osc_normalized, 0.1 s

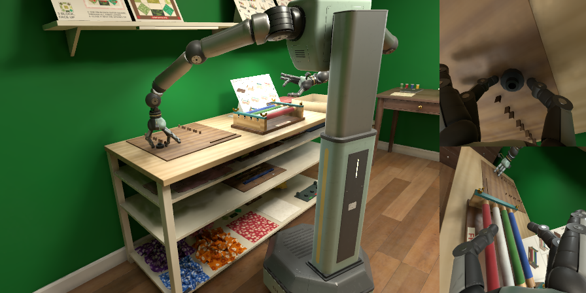R 474 -147 225, 27 92 -27, 70 0 71, 51, tips 0 -35 145, 23 99 133, 0 34 146, -23 102 129. L 494 657 26, 0 -2 -100, 28 96 -2, 50, tips 0 34 145, 23 -102 129, 0 -33 147, -23 -101 131. Base. Camera -905 958 503, 85 -39 -34, -43 -90 -5

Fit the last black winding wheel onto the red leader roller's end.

[0.000, 0.000, 0.000, 0.000, 0.000, 0.000, 0.18, 0.000, 0.000, 0.000, 0.000, 0.000, 0.000, 0.000, 0.000, 0.000, 0.000, 0.000, 0.000, 0.000, 0.000, 0.000, 0.000, 0.000, 0.000, 0.20, 0.000, 0.000, 0.000, 0.000, 0.000, 0.000, 0.000, 0.000, 0.000, 0.000, 0.000, 0.000, 0.000, 0.000, 0.000]
